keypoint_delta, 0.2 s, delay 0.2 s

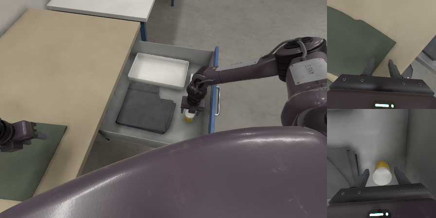R 145 768 368, 0 100 0, 98 0 -18, 72. L -438 525 149, -6 98 16, 94 0 35, 40. Base. Head -20 63. Camera 827, 0 89 45, 100 0 0

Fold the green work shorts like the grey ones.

R500429501500500499500500499 L500500500 B500500500
